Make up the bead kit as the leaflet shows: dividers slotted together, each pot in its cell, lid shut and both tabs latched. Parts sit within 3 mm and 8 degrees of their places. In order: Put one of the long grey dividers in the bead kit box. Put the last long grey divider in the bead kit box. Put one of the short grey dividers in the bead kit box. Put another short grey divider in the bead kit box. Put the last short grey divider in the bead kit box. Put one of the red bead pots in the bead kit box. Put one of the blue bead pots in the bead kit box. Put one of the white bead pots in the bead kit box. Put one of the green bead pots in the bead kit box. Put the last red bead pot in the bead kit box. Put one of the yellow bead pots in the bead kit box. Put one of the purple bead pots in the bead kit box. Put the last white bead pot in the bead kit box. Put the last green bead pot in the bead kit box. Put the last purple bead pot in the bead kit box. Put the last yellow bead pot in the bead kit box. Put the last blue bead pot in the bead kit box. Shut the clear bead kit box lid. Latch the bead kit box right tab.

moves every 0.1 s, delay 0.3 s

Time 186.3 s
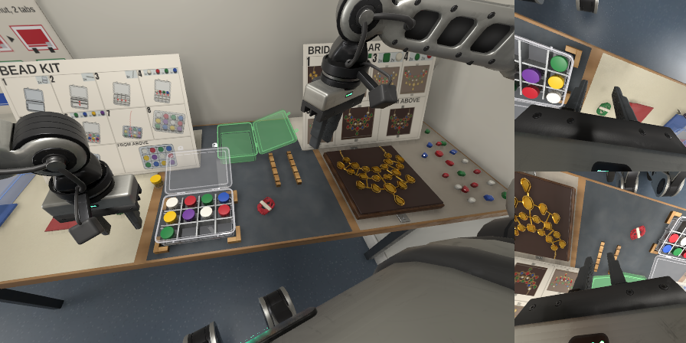C548 R535565330500600500418499443026e603519308 L429590294488599497405488470046e386510250 E477549

L449499499501490498500e491503473
L449500499501490498500
L448499499501490499500
L448500498501490499500
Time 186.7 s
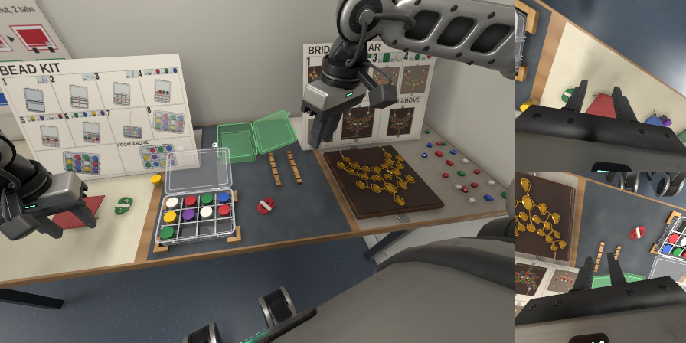C548 R535565330500600500418499443026e603519308 L404590293491600497411491454046e378513232 E477549

L449499498501489499500
L449499498501489499500
L449499499501490499500
L448500499501490498500e500503504
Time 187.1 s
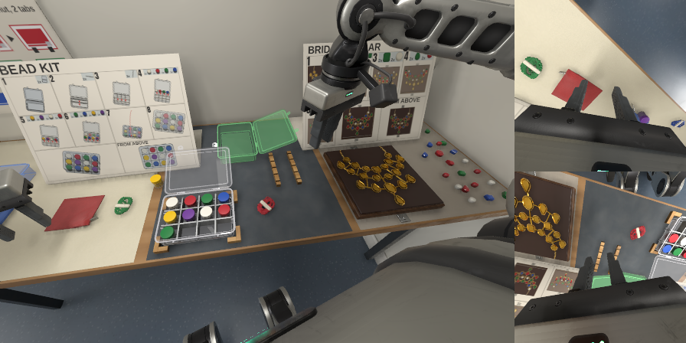C548 R535565330500600500418499443026e603519308 L383590293494600498418494443046e376515225 E477549

L449499499501490498500e501503508
L450499499501491499500e502504513
L454500499501491500500e503505515
L465500499501493500500
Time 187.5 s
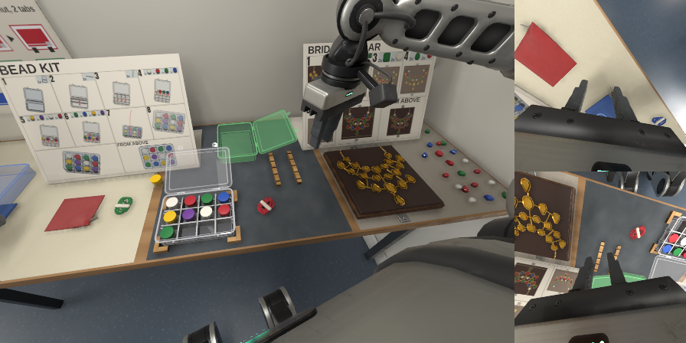C548 R535565330500600500418500443026e603519308 L361589292498600498429497430046e375518224 E477549

L477499499501495500500
L489499500
L496500500
hold
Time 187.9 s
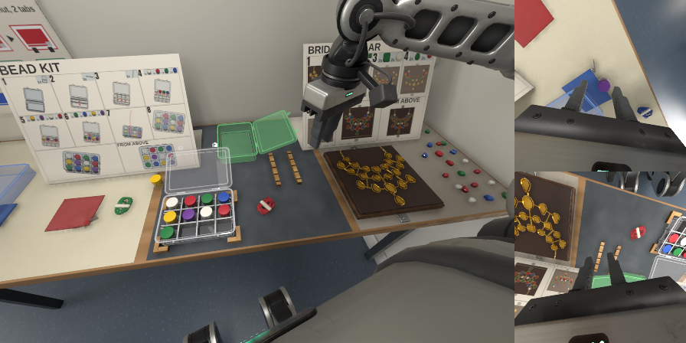C548 R535565330500600500418500443026e603519308 L341589292500600500438500421046e377520230 E477549

hold
hold
L499508500
L498517500
L499521500
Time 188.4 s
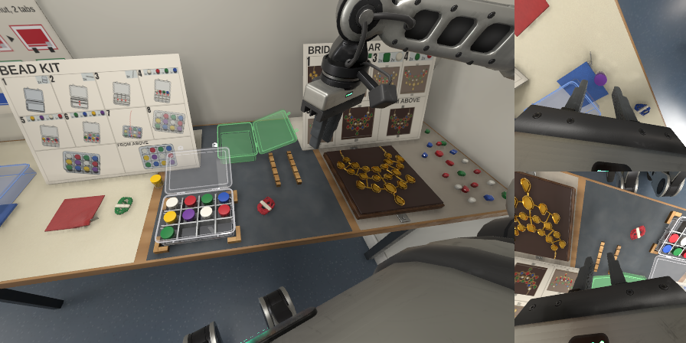C548 R535565330500600500418500443026e603519308 L338589292500600500440500420046e377521232 E477549

L500520501
L500514500
L500507500
hold
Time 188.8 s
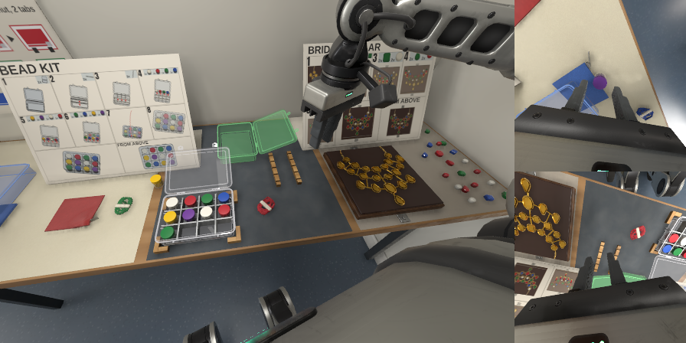C548 R535565330500600500418500443026e603519308 L338596292500600500440500420046e377524234 E477549

hold
L500500500500500500476
hold
hold
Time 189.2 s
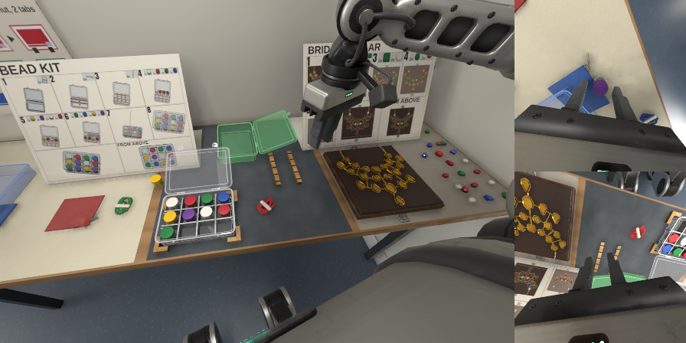C548 R535565330500600500418500443026e603519308 L338599292500600500440500420046e377525234 E477549

hold
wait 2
L500489500
L501478500500501499500
L507473500500505499500
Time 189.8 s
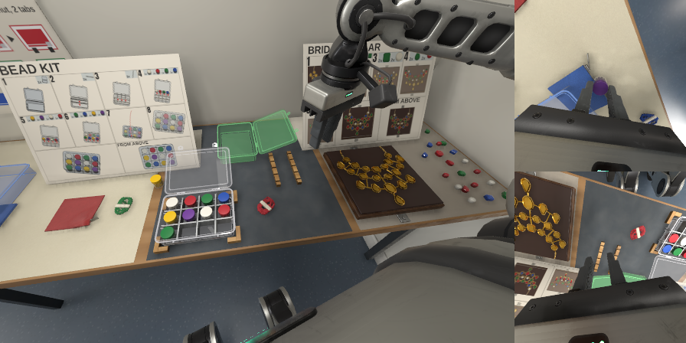C548 R535565330500600500418500443026e603519308 L338599292500600500440500420027e377525234 E477549

L517474501501509498500
L533480502501511498500
L548488503501511498500e497488481
L555495503501509498500
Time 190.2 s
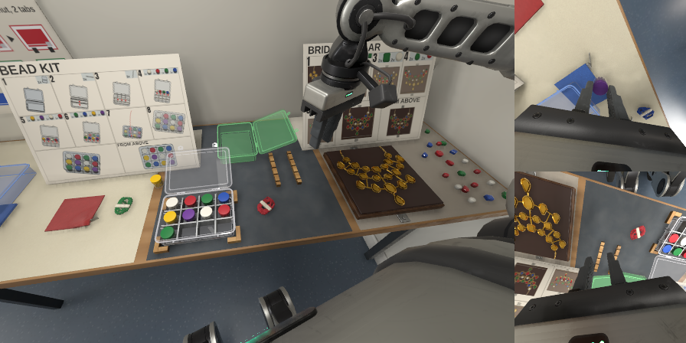C548 R535565330500600500418500443026e603519308 L340590292501600501436501424027e376521230 E477549

L556499503501508498500
L556500503500508498500
L557500504500508497500
L557500504501507498500e501496503
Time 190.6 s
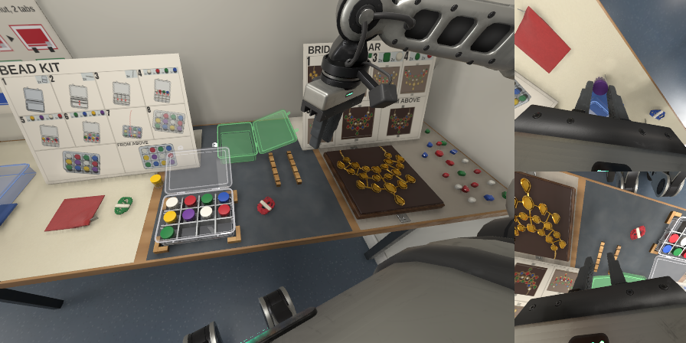C548 R535565330500600500418499443026e603519308 L361585293503600502425504434027e375517222 E477549

L556501503501507498500e502494507
L556500503501508498500e503494512
L556500503501508498500
L557500503501508498500
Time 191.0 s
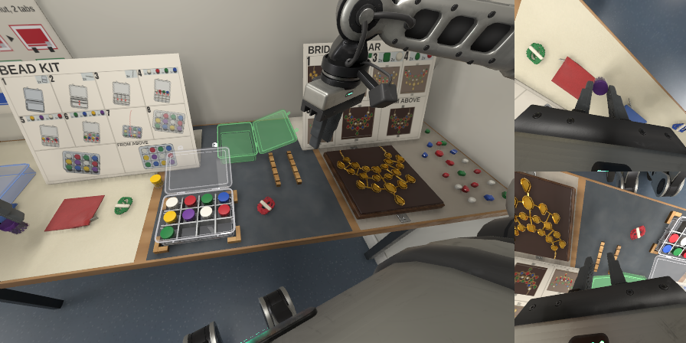C548 R535565330500600500418500443026e603519308 L383585294505600502419506442027e375516222 E477549

L556500503500508498500
L556500503500508498500e509493527
L556500503501507498500e511492529
L556500503501507498500e513494531
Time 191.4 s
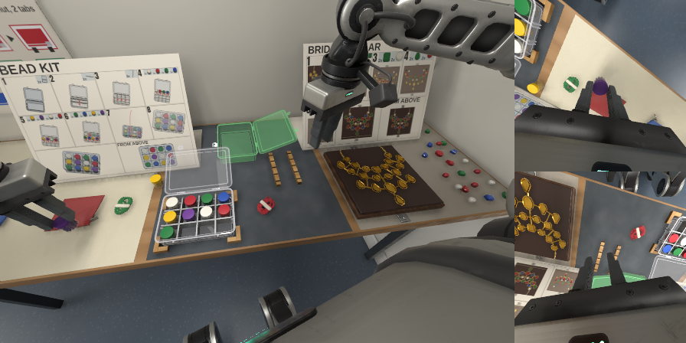C548 R535565330500600500418500443026e603519308 L411585295508600503412508454027e378513231 E477549

L556500503501508498500e517494534
L556500503501508498500
L556500503501508498500
L556500503501508498500
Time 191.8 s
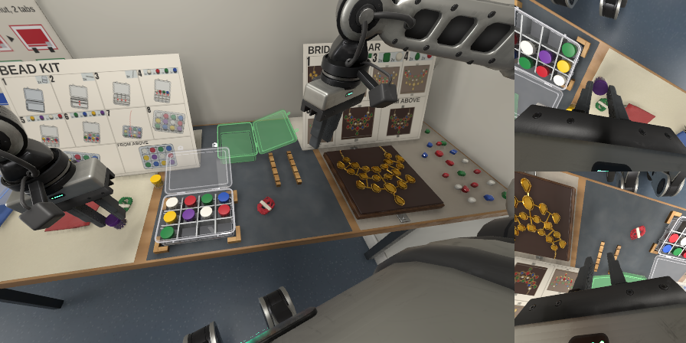C548 R535565330500600500418500443026e603519308 L435585297511599503407511465027e384510246 E477549

L555500503501507498500e531497536
L554501503501507498500e534498534
L552502503501507498500e535501531
L539506502501506498500
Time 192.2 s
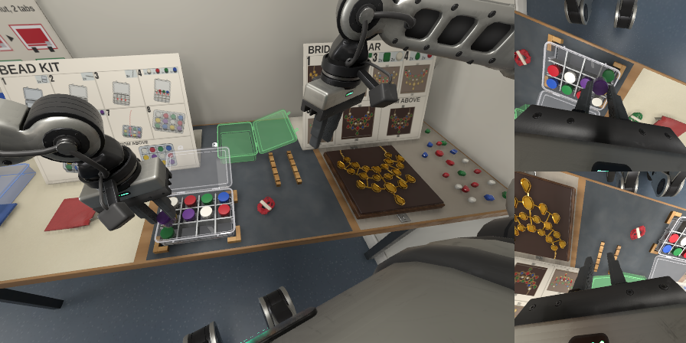C548 R535565330500600500418500443026e603519308 L457585298513599503404513475027e393509258 E477549

L525508502501504499500
L511506501
L503502500
hold
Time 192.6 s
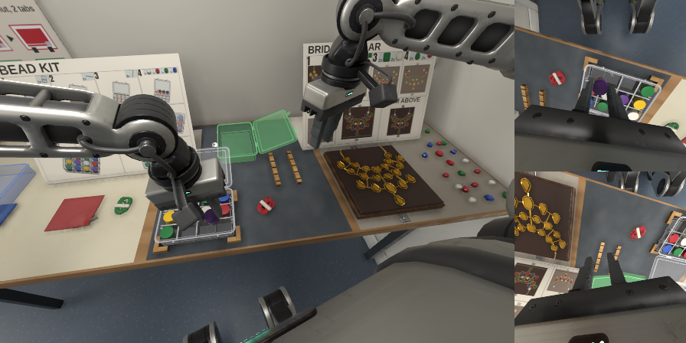C548 R535565330500600500418500443026e603519308 L478586299515599502402515485027e407509271 E477549

hold
hold
L500507500
L500513500
L500515500
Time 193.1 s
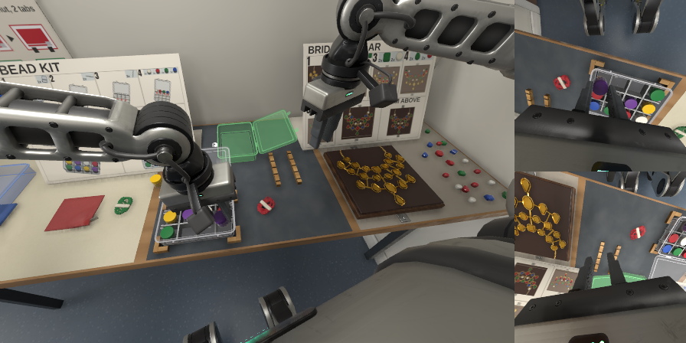C548 R535565330500600500418500443026e603519308 L482588299516599502402516486027e409510273 E477549

L500513500
L500510500500500499500
L500507500
L499504500
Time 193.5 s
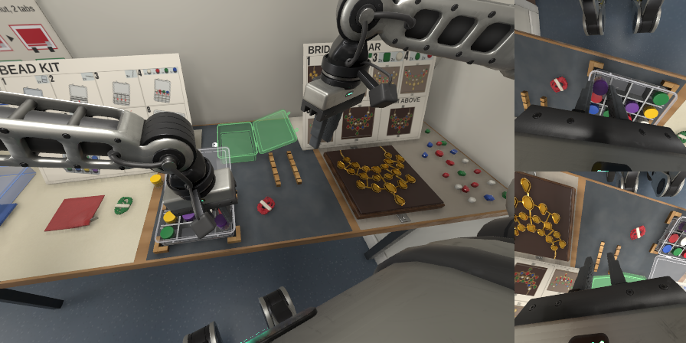C548 R535565330500600500418500443026e603519308 L482592299515599502402516486027e410513274 E477549

L500502500500500500512
hold
L500500500
hold
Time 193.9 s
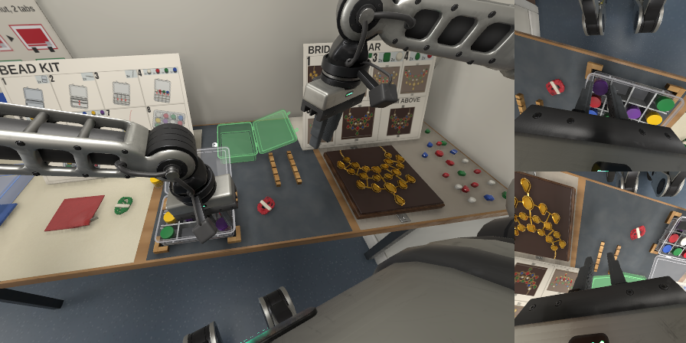C548 R535565330500600500418500443026e603519308 L482596299516599502402516486027e410515274 E477549

hold
L500489500
L499479500
L497476502499495501500
L494477505499490501500
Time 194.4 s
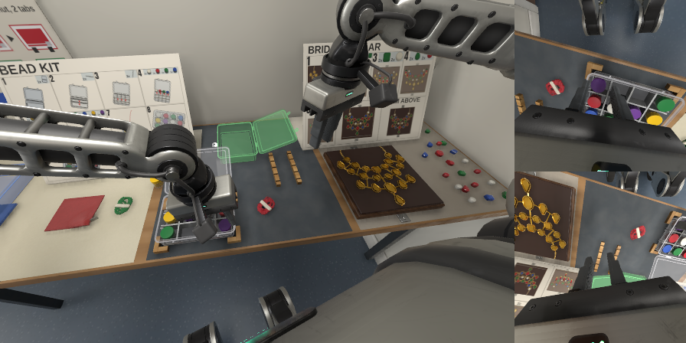C548 R535565330500600500418500443026e603519308 L482595299516599502402516486039e410515274 E477549

L488482509498486501500e496486493
L482488512498483502500
L478494515498483502500
L475498517498483502507
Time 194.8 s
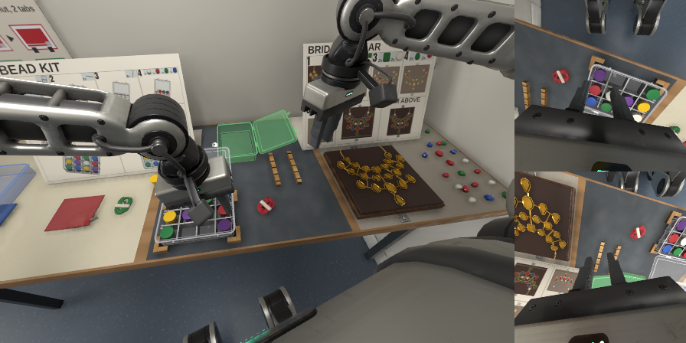C548 R535565330500600500418500443026e603519308 L480585300515599503404515476039e408510272 E477549

L474500518499482502500
L475500518499482502500
L475500518498483501500
L474500517498483501500
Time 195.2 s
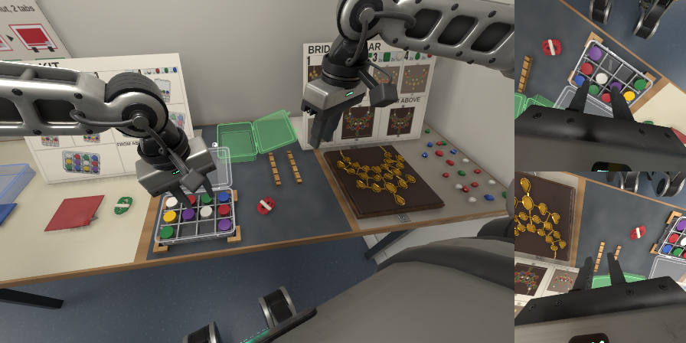C548 R535564330500600500418500443026e603519308 L470583307511599503413511451046e405507269 E477549

L474500517499483502500
L475500518499482502500
L475501518498482502500
L474501517498483502500
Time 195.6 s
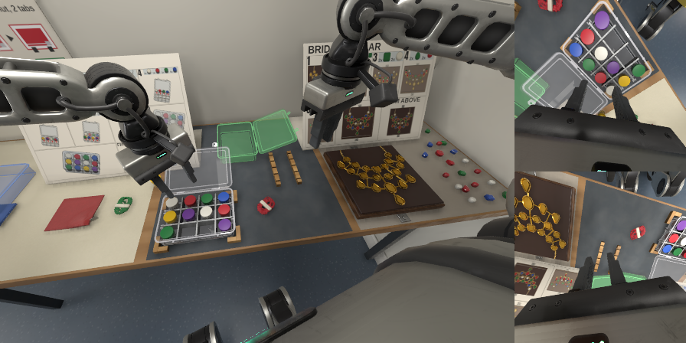C548 R535564330500600500418500443026e603519308 L458583315509600503429508430046e402508267 E477549

L475500517499483502500e502497501
L475500517499483502500e502498501
L475500517499483502500
L475501516498482502500
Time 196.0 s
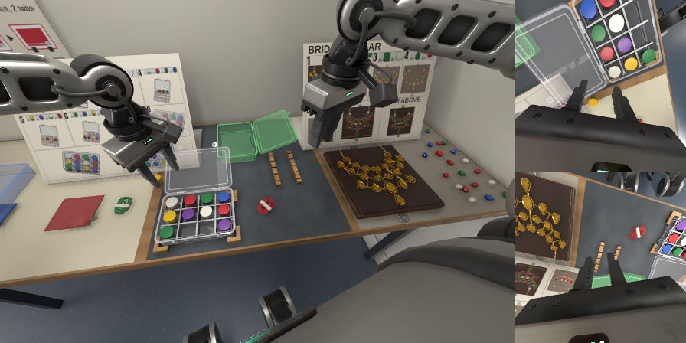C548 R535565330500600500418500443026e603519308 L447583323505600502451505413046e401509267 E477549

L477502516498483502500
L480506514499485502500
L488513508500490501500
L496517502
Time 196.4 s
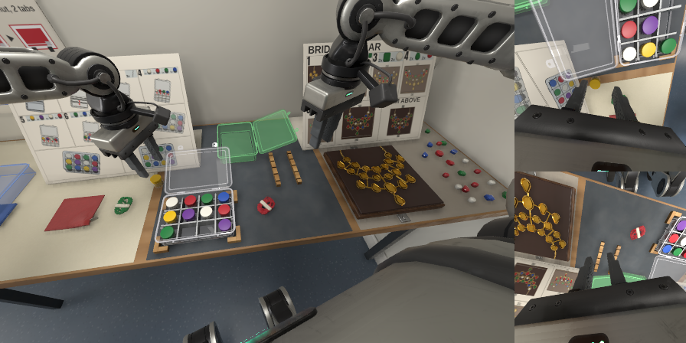C548 R535565330500600500418500443026e603519308 L436583330502600501476501403046e402509268 E477549

L500512500500499500500
hold
hold
hold
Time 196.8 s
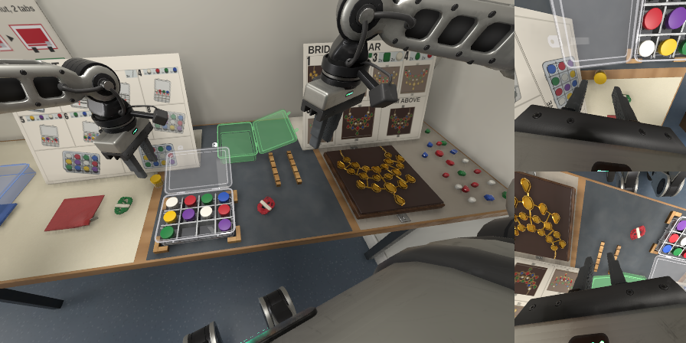C548 R535565330500600500418500443026e603519308 L432589333501600500488500401046e404513270 E477549

hold
L500508500
L501516500500500501500
L501520500
L501519500
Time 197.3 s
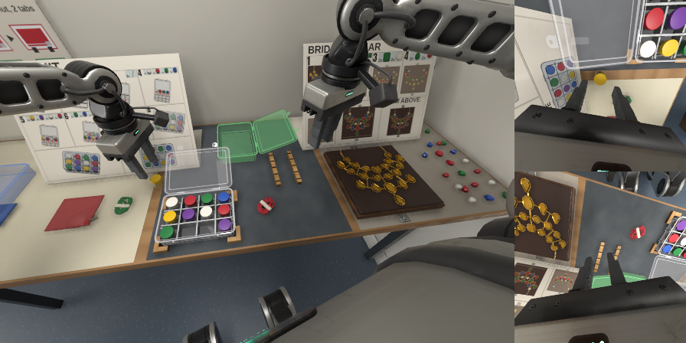C548 R535565330500600500418500443026e603519308 L432589333500600500488500401046e404513270 E477549

L500514500
L500507501
L500503500
hold
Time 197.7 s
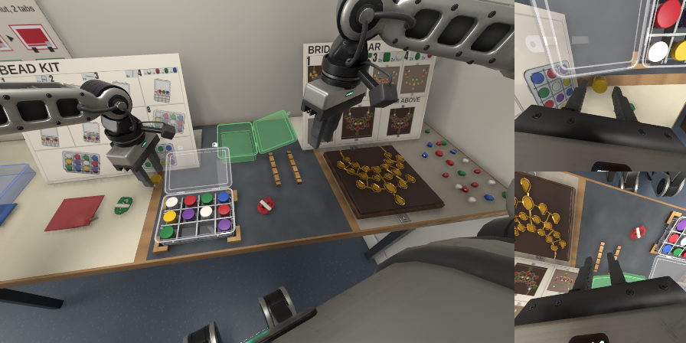C548 R535565330500600500418500443026e603519308 L432598333500600500488500401046e405518271 E477549

hold
L500500500500500500476
hold
hold
hold
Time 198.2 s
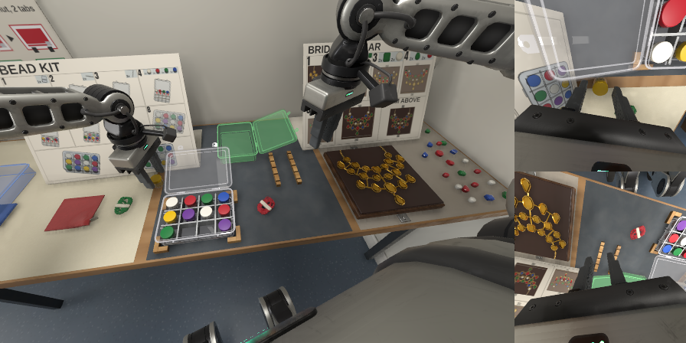C548 R535565330500600500418500443026e603519308 L432599333500600500488500401046e405518272 E477549

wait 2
L500489500
L500478500500501500500
L500471500501505499500
L501469499501510499500e497482494
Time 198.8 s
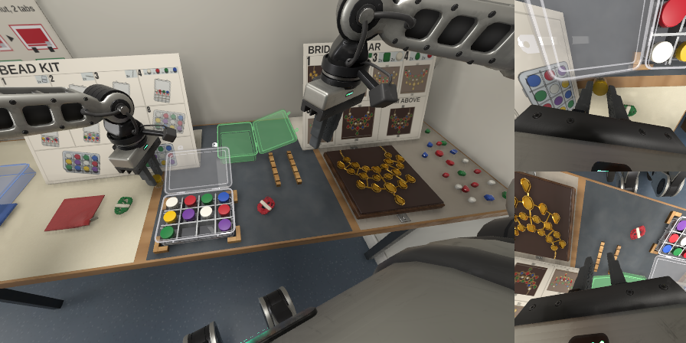C548 R535565330500600500418500443026e603519308 L432599333500600500488500401027e405518272 E477549

L505471495501514499500
L511474491501517499500
L515482487501518498500
L518490484502517498500
